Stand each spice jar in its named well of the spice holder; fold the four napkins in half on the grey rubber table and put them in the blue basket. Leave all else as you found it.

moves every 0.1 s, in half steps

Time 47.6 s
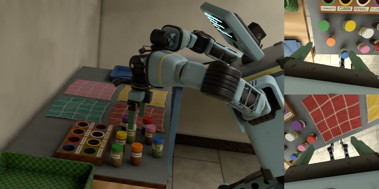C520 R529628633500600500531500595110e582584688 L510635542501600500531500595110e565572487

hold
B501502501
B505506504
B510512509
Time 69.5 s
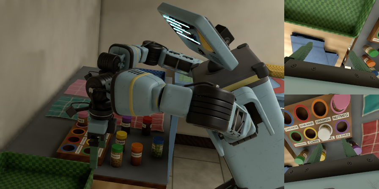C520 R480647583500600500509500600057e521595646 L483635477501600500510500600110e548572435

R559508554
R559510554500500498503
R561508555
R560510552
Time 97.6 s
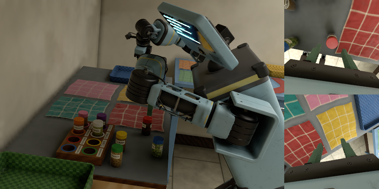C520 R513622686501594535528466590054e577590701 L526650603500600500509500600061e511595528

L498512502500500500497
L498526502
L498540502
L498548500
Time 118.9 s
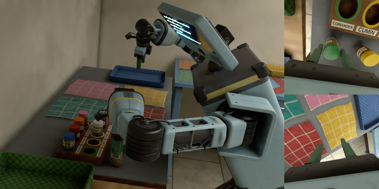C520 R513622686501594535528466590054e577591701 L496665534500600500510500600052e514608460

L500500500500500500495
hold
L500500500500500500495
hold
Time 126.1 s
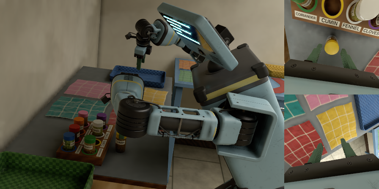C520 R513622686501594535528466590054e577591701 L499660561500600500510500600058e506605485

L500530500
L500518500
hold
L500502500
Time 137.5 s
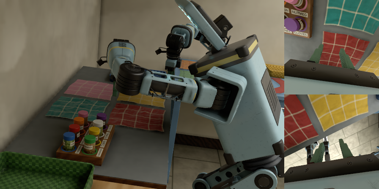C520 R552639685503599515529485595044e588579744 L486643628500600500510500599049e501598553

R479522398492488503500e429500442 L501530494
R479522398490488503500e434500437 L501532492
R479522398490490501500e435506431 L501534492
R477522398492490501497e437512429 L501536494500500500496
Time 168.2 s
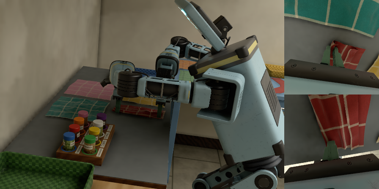C520 R541676652500600500509500600000e563601723 L489677655500600500510500600010e501612580

hold
R500494502
R500486502500500500538
R500486498
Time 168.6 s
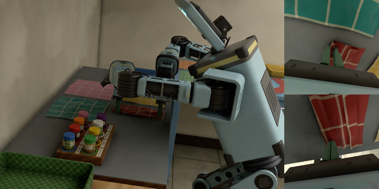C520 R541674652500600500509500600007e563601724 L489677655500600500510500600010e500612580

R498490498
R498496498
hold
R500508500
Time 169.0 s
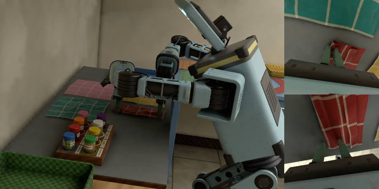C520 R540673652500600500509500600038e563600723 L489677655500600500510500600010e501612580

R500516500
R500518500
R500512502500500500495
R499506504
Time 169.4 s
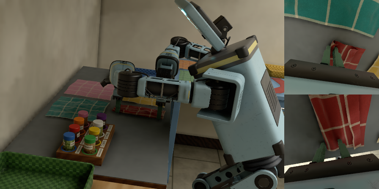C520 R541676652500600500509500600037e562602723 L489677655500600500510500600010e501612580

R501504508500500500495
R501504508500500500495
R501504510
R501504510500500500495
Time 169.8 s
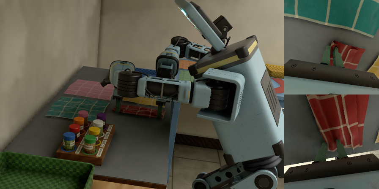C520 R541676653500600500509500600023e563602724 L489677655500600500510500600010e501612580

R501504510
R501504510500500500495
R500504512
R500504512500500498495
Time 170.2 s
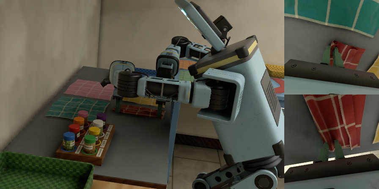C520 R541676655500600500510500600018e564602726 L489677655500600500510500600010e501612580

R501504510
R501504508500500500496
hold
R501504504500500500497
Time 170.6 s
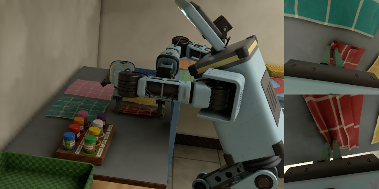C520 R541676656500600500510500600003e565602727 L489677655500600500510500600010e501612580

R502504502
R502504502500500498497
hold
hold
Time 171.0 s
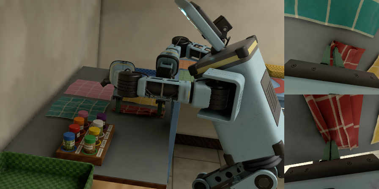C520 R541676656500600500510500600002e565602727 L489677655500600500510500600010e501612580

R502500502500500500505 L500498502
R502494502 L499492504
R502482502e504482503 L501482506
R499470504 L501470508500500500497
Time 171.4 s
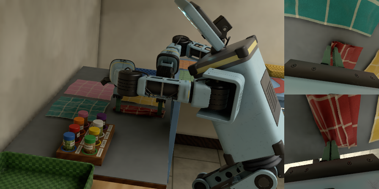C520 R541673657500600500510500600002e565600727 L490675656500600500510500600008e501611581

R499458506 L500456512
R503452510 L502450516
R500448516 L503448523
R499450520 L505450527
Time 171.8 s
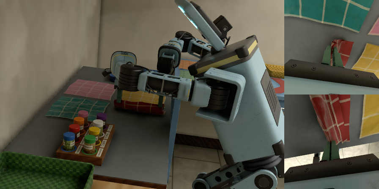C520 R541663659500600500510500600002e568595729 L490664660500600500510500600007e501606584

R501450522 L504452529
R501450522 L502452529
R501450520e521468511 L504450529
R499450520 L504450529
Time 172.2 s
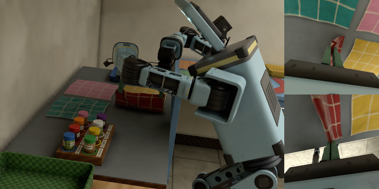C520 R541652664500600500509500600002e572589733 L491653667500600500510500600007e503601590

R500448518 L503450525
R500446514 L501446520
R501446510 L502446514
R499448508 L501446510
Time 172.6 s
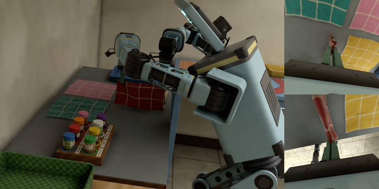C520 R541640667500600500509500600002e576584735 L491642671500600500510500599007e506596595

R499450506 L501448508
R501454504 L501454508
R499462504e509476495 L501462506
R500472502 L501470504
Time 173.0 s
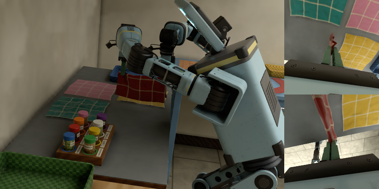C520 R541631668500600500509500600002e579579735 L491632672500600500510500599007e508591598

R500482500 L500478502
R500488500 L500488502
hold
L500500500
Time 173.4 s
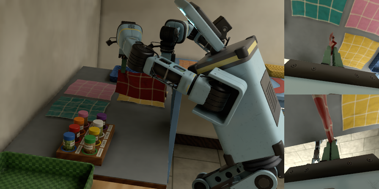C520 R542629668500600500509500600002e579577735 L491630673500600500510500599007e509589599

hold
hold
L500500500
hold
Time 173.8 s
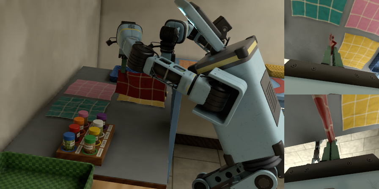C520 R542629668500600500509500600002e579578735 L491630672500600500510500599007e509589599

hold
hold
hold
hold
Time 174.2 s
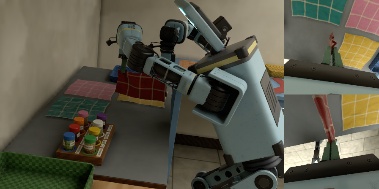C520 R542629668500600500509500600002e579578735 L491630672500600500510500599007e509589599

hold
B500499499
B502497499
R500500502 B505494498
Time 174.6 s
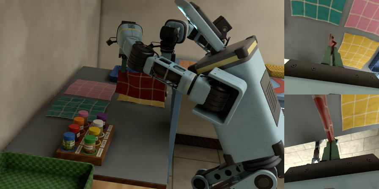C520 R542629669500600500510500600002e579578735 L491630673500600501510499599007e509589600

B508491497
B511487495
B514483494
B517480493
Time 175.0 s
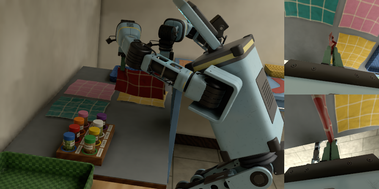C520 R540629678500600500511500599002e579578743 L490630683500600501512499599007e507589608

B519477492
B521474491
B523472490
B526469489
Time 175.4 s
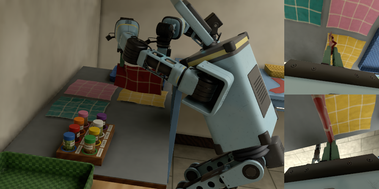C520 R538629695500600500514500599002e579578758 L488630701500600501515499599007e503589625

B527467488
B529465487
B530463487
B531462486
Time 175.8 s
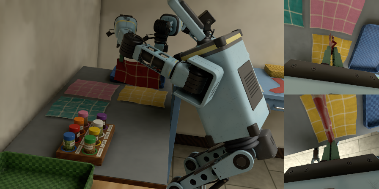C520 R536629714500600500517500598002e579578778 L486630723500600501518499598007e498589648

B532461486
B532461486
B533460486
B533460486
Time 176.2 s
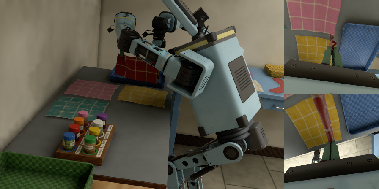C520 R535629742500600500522500598002e580578801 L485630753500600501523499597007e494589675

B532461486
B531462486
B530463486
B529465487
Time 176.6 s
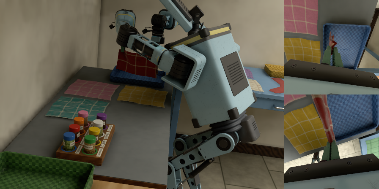C520 R534629764500600500526500597002e583578824 L486630777500600500526500596007e491589701

B528467488
B526469489
B524470490
B522473491
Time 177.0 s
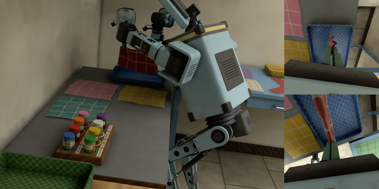C520 R535629787500600500529500596002e585578842 L487630801500600500530500595007e490589723

B520476491
B517480492
B515483494
B512486495
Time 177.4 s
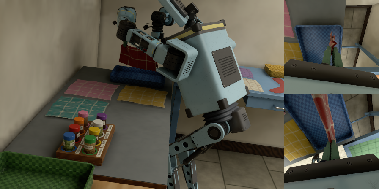C520 R536629799500600500531500595002e587578855 L488630815500600500532500595007e489589738

B509489496
B506493497
hold
hold
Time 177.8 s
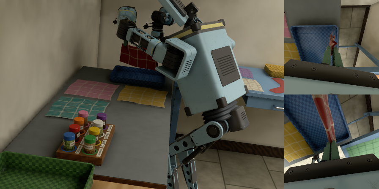C520 R536629803500600500532500595002e588578859 L488630819500600500533500595007e489589743

hold
hold
hold
hold
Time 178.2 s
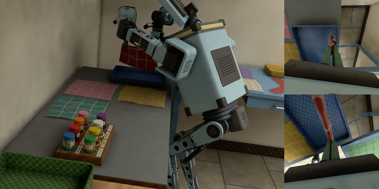C520 R536629803500600500532500595002e588578859 L488630819500600500533500595007e489589743

hold
hold
hold
hold
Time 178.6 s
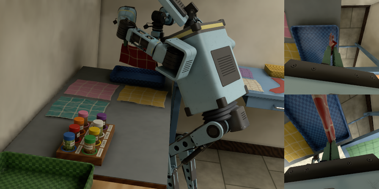C520 R536629803500600500532500595002e588578859 L488630819500600500533500595007e489589743

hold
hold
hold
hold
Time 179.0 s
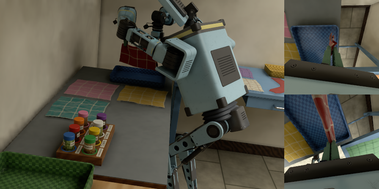C520 R536629803500600500532500595002e588578859 L488630819500600500533500595007e489589743

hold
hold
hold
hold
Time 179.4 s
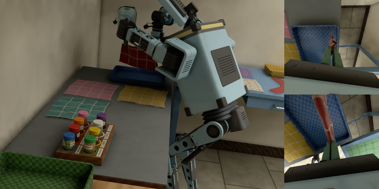C520 R536629803500600500532500595002e588578859 L488630819500600500533500595007e489589743

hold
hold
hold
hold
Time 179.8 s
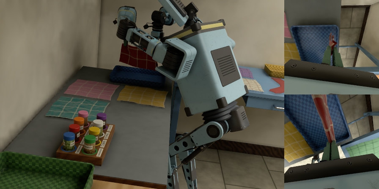C520 R536629803500600500532500595002e588578859 L488630819500600500533500595007e489589743

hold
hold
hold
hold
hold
